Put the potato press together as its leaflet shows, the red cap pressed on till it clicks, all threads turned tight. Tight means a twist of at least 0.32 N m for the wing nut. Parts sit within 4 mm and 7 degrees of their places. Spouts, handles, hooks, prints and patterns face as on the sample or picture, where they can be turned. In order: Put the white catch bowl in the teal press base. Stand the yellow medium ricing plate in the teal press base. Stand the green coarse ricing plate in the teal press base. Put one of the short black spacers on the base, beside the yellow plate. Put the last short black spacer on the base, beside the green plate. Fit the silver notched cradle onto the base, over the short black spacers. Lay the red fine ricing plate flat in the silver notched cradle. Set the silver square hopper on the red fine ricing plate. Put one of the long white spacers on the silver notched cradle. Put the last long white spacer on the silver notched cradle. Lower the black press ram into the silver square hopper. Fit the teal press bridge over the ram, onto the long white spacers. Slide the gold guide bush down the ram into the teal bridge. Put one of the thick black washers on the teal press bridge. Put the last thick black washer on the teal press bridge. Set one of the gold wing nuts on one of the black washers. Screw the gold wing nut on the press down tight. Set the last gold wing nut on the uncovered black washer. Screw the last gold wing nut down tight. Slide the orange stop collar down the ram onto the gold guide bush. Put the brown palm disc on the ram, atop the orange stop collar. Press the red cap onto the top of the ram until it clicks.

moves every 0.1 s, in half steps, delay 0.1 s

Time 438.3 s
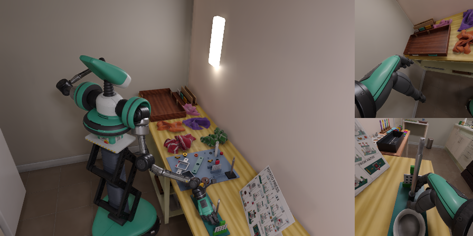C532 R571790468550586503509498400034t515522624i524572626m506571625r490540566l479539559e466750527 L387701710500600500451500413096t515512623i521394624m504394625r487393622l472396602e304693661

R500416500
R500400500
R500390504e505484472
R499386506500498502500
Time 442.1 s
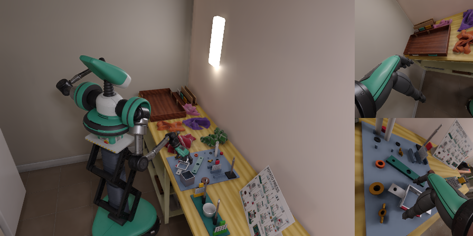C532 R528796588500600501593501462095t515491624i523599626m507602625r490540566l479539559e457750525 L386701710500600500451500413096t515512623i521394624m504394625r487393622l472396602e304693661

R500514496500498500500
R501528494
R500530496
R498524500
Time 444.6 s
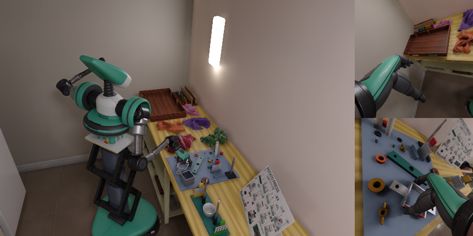C532 R528801587499600500593501463078t516501626i523595627m506593625r490540559l479540553e456750525 L387701710500600500451500413096t515512623i521394624m504394625r487393622l472396602e304693661

R500418498r500501498l500501498e513498495
R502402496e516500498
R510394487500496500500e523496497
R521396474500494500500r499501499l500501499e525492491
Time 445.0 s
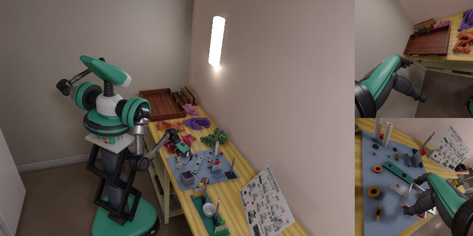C532 R528783587500600501593501463078t515501626i523595627m507593625r490541557l478541551e458749523 L386701710500600500451500413096t515512623i521394624m504394625r487393622l472396602e304693661

R533408456498490502500
R545420439498484500500
R553438426500482500500
R558450418500480500500
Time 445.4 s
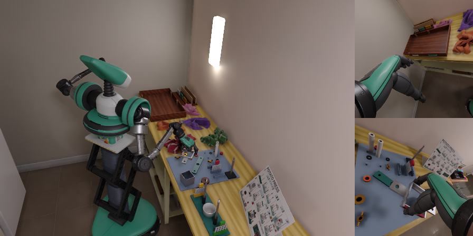C532 R538763574499600501597501474078t515501626i523595627m507593625r490542556l478542551e462745518 L387701710500600500451500413096t515512623i521394624m504394625r487393622l472396602e304693661

R558456414500480500500
R558456412500480498500e500474468
R554456412500480498500
R549456407498480498500
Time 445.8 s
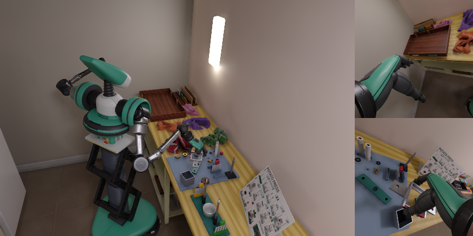C532 R549755558499600501599501488078t515501626i523595627m507593625r490542556l478542551e462742513 L386701710500600500451500413096t515512623i521394624m504394625r487393622l472396602e304693661

R543458404498480500500
R537456404500480500500
R532456401500480498500
R524458398498480498500
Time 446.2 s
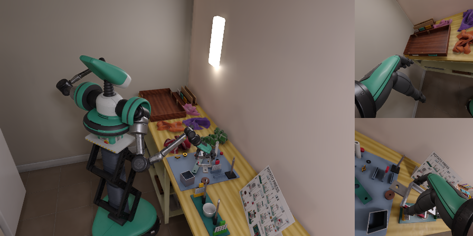C532 R558746537499600502600501503078t515501626i523595627m507593625r490542556l478542551e463737508 L387701710500600500451500413096t515512623i521394624m504394625r487393622l472396602e304693661

R518456397498480500500
R514456397500480500500
R510458396500480500500
R506462396498480500500
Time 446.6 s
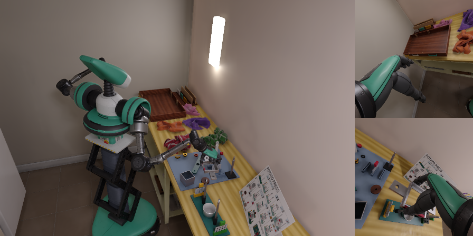C532 R562737515499600502598501518078t515501626i523595627m507593625r490542556l478542551e466731503 L386701710500600500451500413096t515512623i521394624m504394625r487393622l472396602e304693661

R506474396498480500500
R506492400498480500500
R505524424500484500500
R503550454500490500500
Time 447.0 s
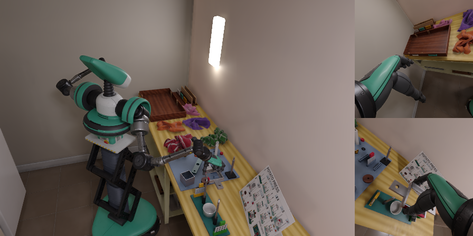C532 R563735492499600502594500534078t515501626i523595627m507593625r490542556l478542551e470724499 L386701709500600500451500413096t515512623i521394624m504394625r487393622l472396602e304693661

R500556480
R499546494
R500524500
R500508502
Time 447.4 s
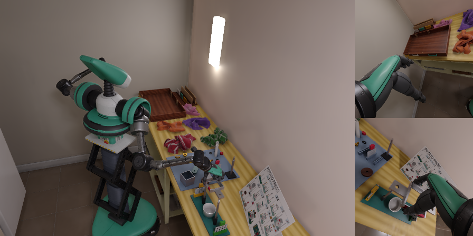C532 R563744490499600502594500535078t515501626i523595627m507593625r490542556l478542551e468727500 L387701710500600500451500413096t515512623i521394624m504394625r487393622l472396602e304693661

hold
hold
hold
R500502500498500498500
R498506500
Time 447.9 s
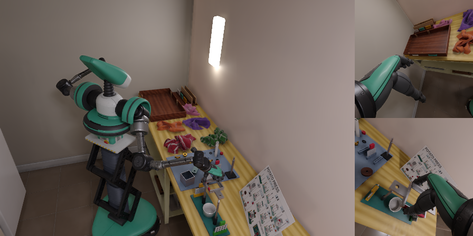C532 R563745490499600502594500535078t515501626i523595627m507593625r490542556l478542551e468727501 L387701710500600500451500413096t515512623i521394624m504394625r487393622l472396602e304693661

R498508500
R500510502
R500512502
R500510500498500498500
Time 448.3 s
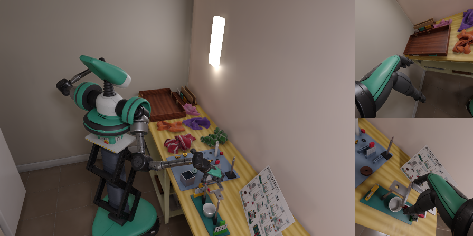C532 R563747490500600501594499535078t515501626i523595627m507593625r490542556l478542551e467728501 L386701710500600500451500413096t515512623i521394624m504394625r487393622l472396602e304693661

R500510500
R498510500
R498510500
R500510500
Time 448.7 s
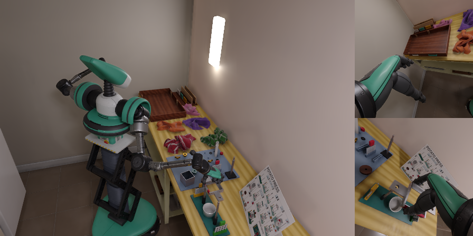C532 R563749490501600500594499535078t515501626i523595627m507593625r490542556l478542551e466729502 L386701710500600500451500413096t515512623i521394624m504394625r487393622l472396602e304693661

R500512500
R500512502
R500510502
R500510500
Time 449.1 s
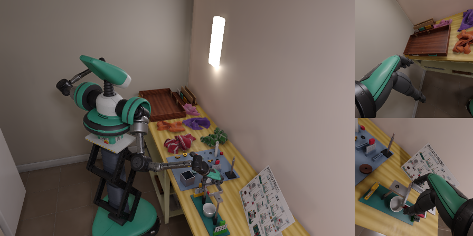C532 R563752490501600501594499535078t515501626i523595627m507593625r490542556l478542551e465730503 L387701710500600500451500413096t515512623i521394624m504394625r487393622l472396602e304693661

R500510500t498522500m499484499r500501500
R500510500
R500510500
R500512500
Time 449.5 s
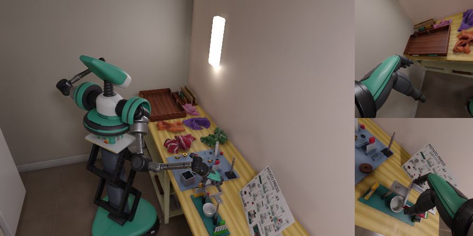C532 R563755490501600501594499535078t514501626i523595627m506593625r490543556l478542550e465731503 L387701710500600500451500413096t515512623i521394624m504394625r487393622l472396602e304693661

R500510500
hold
hold
R500504500t501522500m500484499
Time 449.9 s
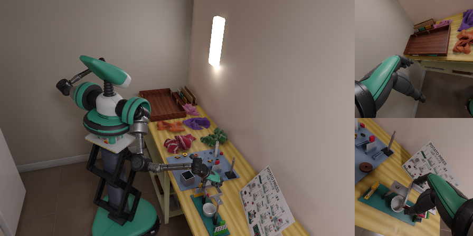C532 R563756490501600501594499535078t514501625i523595627m506593625r490543556l478542550e465732504 L386701710500600500451500413096t515512623i521394624m504394625r487393622l472396602e304693661

R500522500
R500544500
R500560500
R500566500
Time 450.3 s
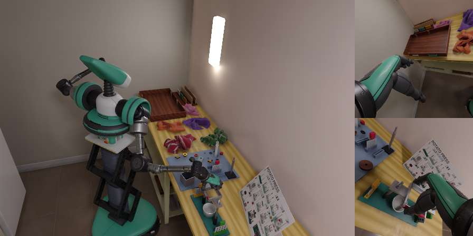C532 R563764490501600501594499535078t514501625i523595627m506593625r490543556l478542550e464734506 L386701710500600500451500413096t515512623i521394624m504394625r487393622l472396602e304693661

R498568500
R500566500
R500564500
R500560502
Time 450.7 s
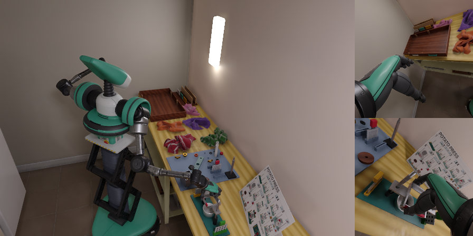C532 R563779490501600501594499535078t515501625i523595627m506593625r490543556l478542550e463738509 L386701710500600500451500413096t515512623i521394624m504394625r487393622l472396602e304693661

R498548500
R500534500
R500518500
hold
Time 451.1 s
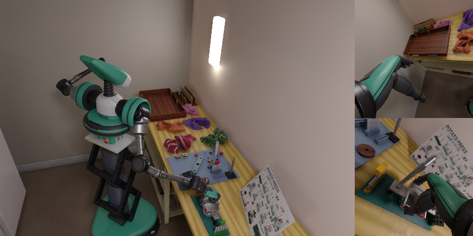C532 R563787490501600501594499535078t515501625i523595627m506593625r490543556l478542550e464739511 L387701710500600500451500413096t515512623i521394624m504394625r487393622l472396602e304693661

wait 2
Rt500516501i500496501m500488499
Rt500505500i500499500m500496500
Rt500499500i500499500m500501500
Rt500499500i500501500
Rt500499501i500502500m500502500
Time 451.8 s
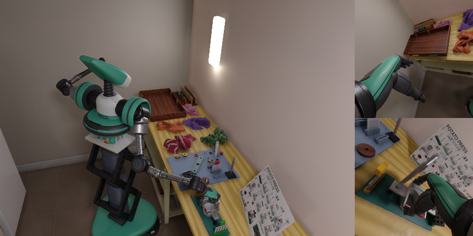C532 R563787490501600501594498535081t515499625i523596627m506595625r490543556l478542550e464740511 L386701710500600500451500413096t515512623i521394624m504394625r487393622l472396602e304693661

Rt500499500i500502499m500502500
Rt500498500m500503500
hold
Ri500502499
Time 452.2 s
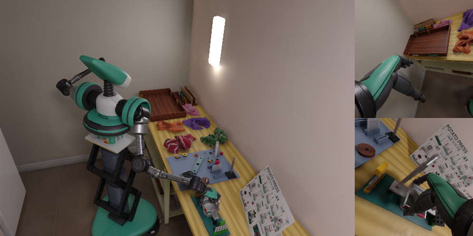C532 R563787490502600501594498535086t514496625i523597627m506597625r490543556l478542550e464740511 L386701710500600500451500413096t515512623i521394624m504394625r487393622l472396602e304693661

hold
Rt500501500i500503499
hold
Ri500504499
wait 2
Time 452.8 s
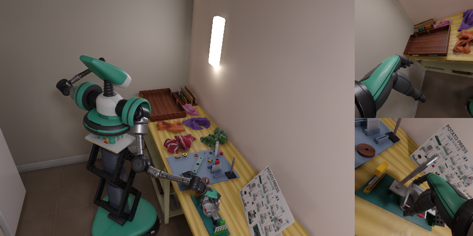C532 R563787490501600501594499535087t515497625i523599626m506598625r490543556l478542550e464740511 L387701710500600500451500413096t515512623i521394624m504394625r487393622l472396602e304693661

R500474500t500498500i500502499m500504500r500499502l500499501
R500446500t500496499r500500504l501498505
R500420500r500499504l500498504
R502408502t501497499i501503499r500498506l501499506
